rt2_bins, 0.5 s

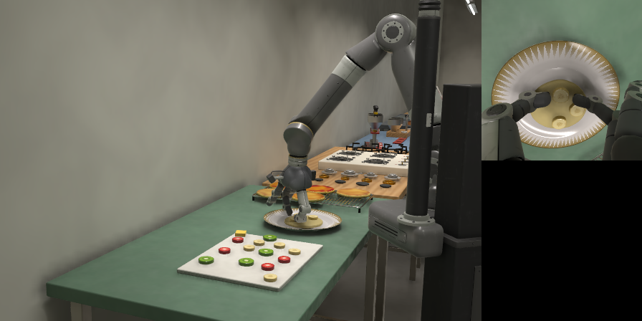R 386 298 27, 11 1 -99, 99 7 11, 36, tips 0 -30 158, 30 121 160, 0 29 160, -30 124 157. Base. Camera -1219 970 510, 94 -29 -17, -29 -96 1

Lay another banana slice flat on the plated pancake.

0 117 134 144 128 130 147 192 128 128 128 128 129 127 128 128 128 128 128 128 128 128 128
